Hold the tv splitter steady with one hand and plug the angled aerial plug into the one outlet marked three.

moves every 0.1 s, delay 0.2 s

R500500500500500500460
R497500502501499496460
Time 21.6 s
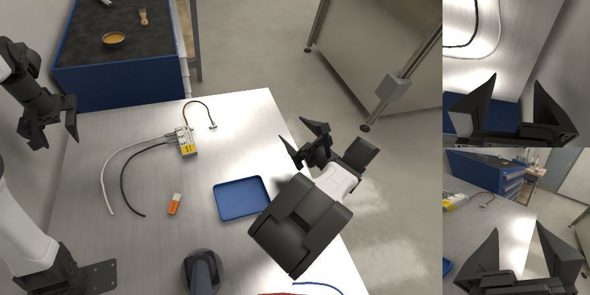C555 R548630360450522584572456554075 L390633344501600500404501472075

R493500505501498491460
R485500512502496482478
R477499518505494472500
R472498523506491466500
R470499524506489463500
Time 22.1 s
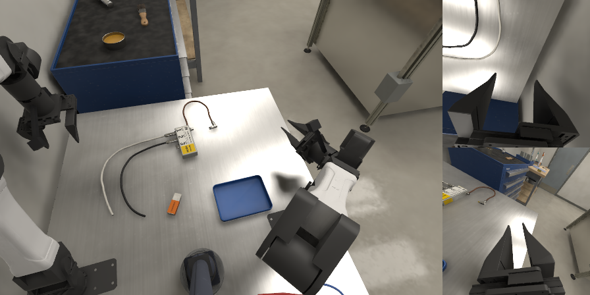C555 R544630362451527583562444555024 L390633344501600500404501472075

R471501524506486462500
R472504522505484462500
R472507520504483462500
R472508517504482463500
R472510516503480463500
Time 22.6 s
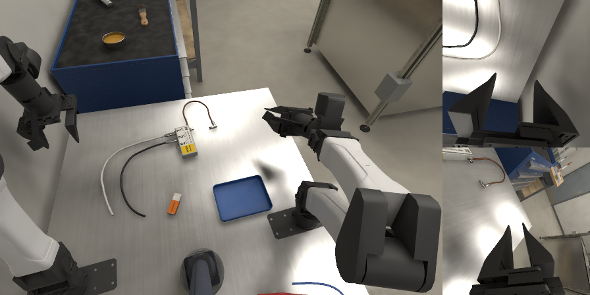C555 R530630374456546577508416554024 L390633344501600500404501472075

R472511515503479464500
R473512513502477465500
R473513512501476466500
R473514512501475467500
R473514511500474469500
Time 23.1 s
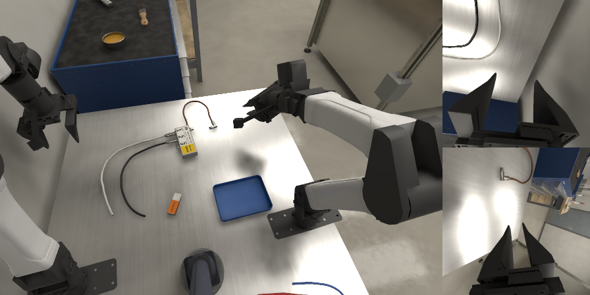C555 R517634381464565567444428540024 L390633344501600500404501472075

R472514511499473469500
R473514511498472470500
R473514511498471471500
R474514510497470472500
R475518511497470474500
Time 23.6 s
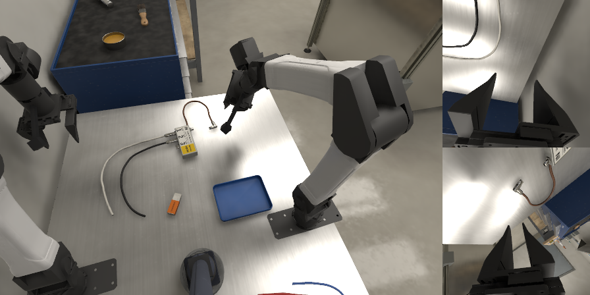C555 R503640387474580554406466506024 L390633344501600500404501472075

R477524512496472477500
R483526511497479484500
R491524507498489491500
R498517503
R500509502
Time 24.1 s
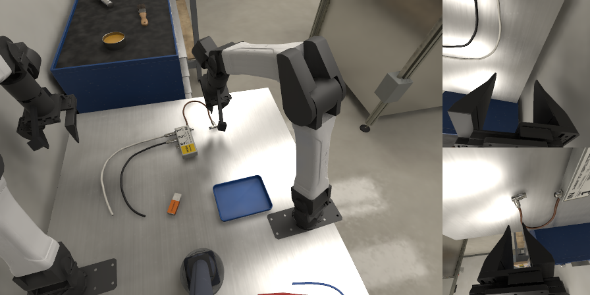C555 R492649392483589542406498466024 L390633344501600500404501472075

hold
hold
R501503500
R499508497500495500500
R497514494500490500500
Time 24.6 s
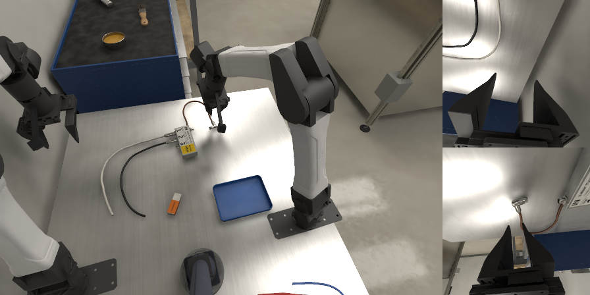C555 R492652393484590541406500465024 L390633344501600500404501472075

R496517493500489500500
R497517495501491500500
R498515497
R499513499
R499509499
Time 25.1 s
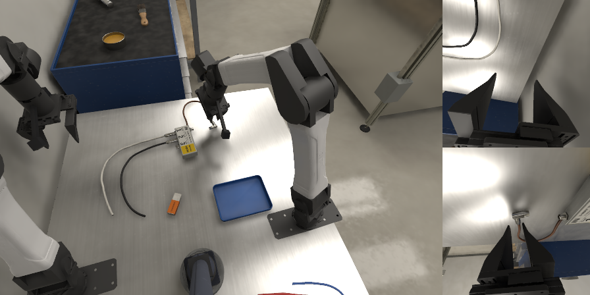C555 R491659390480590539411500454024 L390633344501600500404501472075

hold
hold
hold
R499502500500499500476
hold
hold
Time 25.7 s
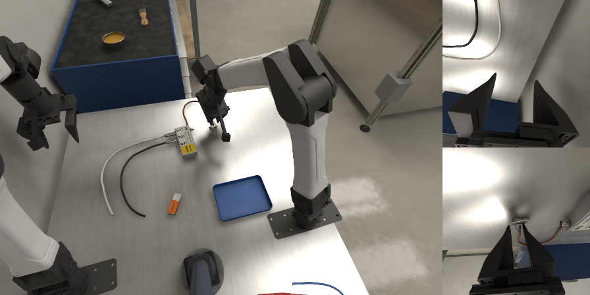C555 R491661390480590539412500453022 L390633344501600500404501472075

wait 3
R501500500
R501494501501499501500
R501485502502499502500
R499470504505499505500
R498457507507499508500
R494447506508498509500
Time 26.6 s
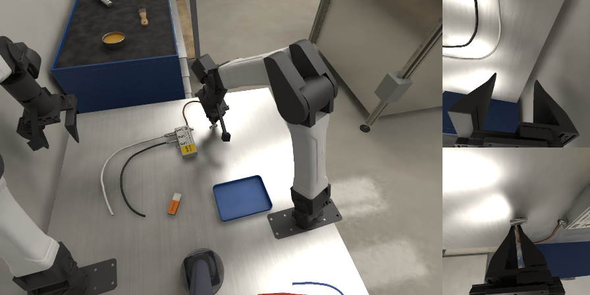C555 R491659390478589540412499453009 L390633344501600500404501472075

R491444501507494507500
R483449491504484502500
R474459481500474497500
R469473473497468493500
R468486469495465491500
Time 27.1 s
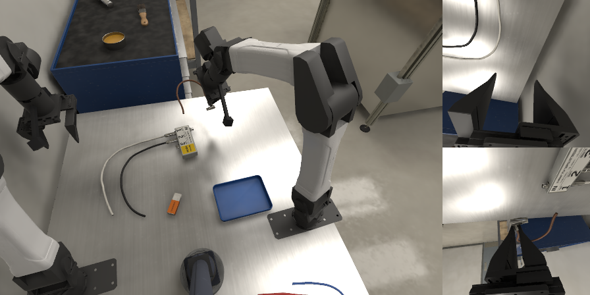C555 R487637391465582546417496445009 L390633344501600500404501472075

R469495468495464492500
R468498469495464494500
R468501469495463496500
R469502468495463499500
R468503467495462501500
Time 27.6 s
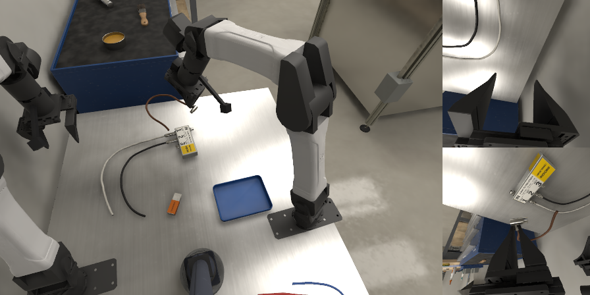C555 R473629378457588519458499409009 L390633344501600500404501472075

R468503468496463504500
R467504468496464506500
R467505467496464509500
R469511469496466511500
R473517471497469511500
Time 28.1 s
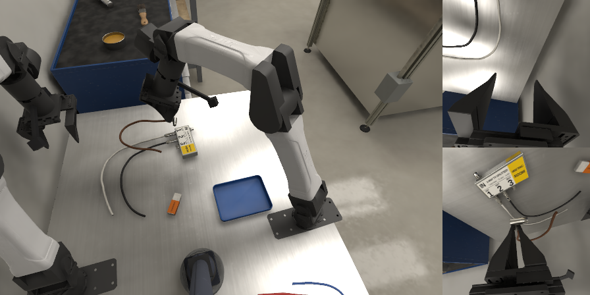C555 R458630363454587485517493402009 L390633344501600500404501472075

R481527481498479508500
R490533491
R496530496499496502500
R499521499
R499511499
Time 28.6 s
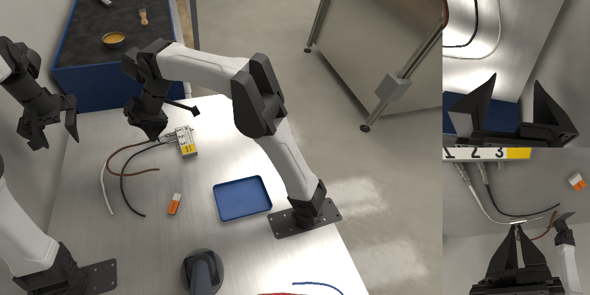C555 R447640353453580463555494417010 L390633344501600500404501472075

hold
hold
hold
R500504499500499500500
R500508499501499499500
